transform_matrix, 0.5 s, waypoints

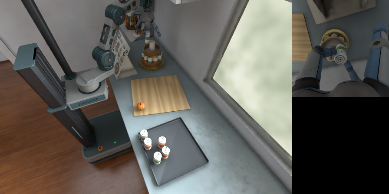R 609 251 1099, -1 0 -100, 87 50 -1, 38, tips 0 -28 158, 118 0 143, 0 30 158, -119 0 142. Base. Camera 176 -813 1683, 22 59 -78, 93 -37 -2
matrix: -0.501 0.865 -0.008 0.609 0.865 0.501 -0.001 0.251 0.003 -0.007 -1.000 1.099; gripper: 0.038; thumb: 0.000 -0.028 0.158; index: 0.118 0.000 0.143; middle: 0.000 0.030 0.158; ring: -0.119 0.000 0.142
base: 0.000 0.000 0.000

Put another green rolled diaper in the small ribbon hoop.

matrix: -0.502 0.865 0.000 0.631 0.865 0.502 0.003 0.258 0.003 0.001 -1.000 1.099; gripper: 0.024; thumb: 0.000 -0.025 0.157; middle: 0.000 0.026 0.157; ring: -0.118 0.000 0.143
